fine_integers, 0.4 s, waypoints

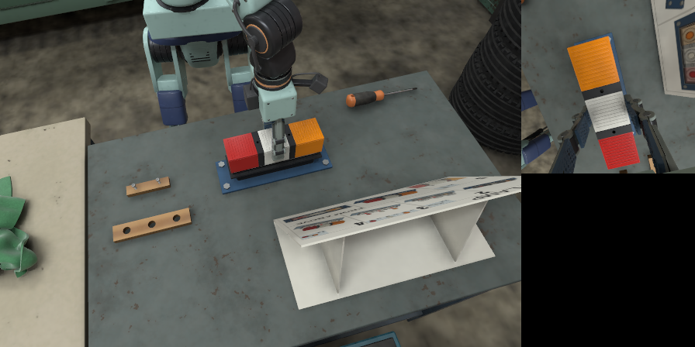R 471 179 109, 0 0 -100, 99 15 0, 57. Camera 908 128 720, -50 2 -86, 10 99 -4
47077,17868,10889,-20458,-23812,-1,5695

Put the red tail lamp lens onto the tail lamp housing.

47229,17921,10758,-20439,-23798,250,4720
